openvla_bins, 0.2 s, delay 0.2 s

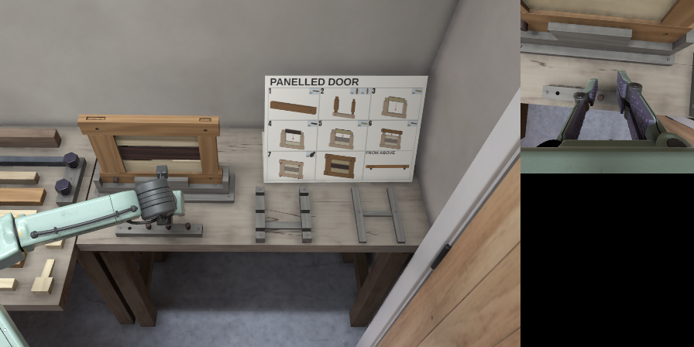R -221 84 1160, -6 14 99, 100 -6 7, 32. Base. Camera 1078, 2 -59 -81

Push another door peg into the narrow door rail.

137 133 130 101 132 131 67 128 128 128
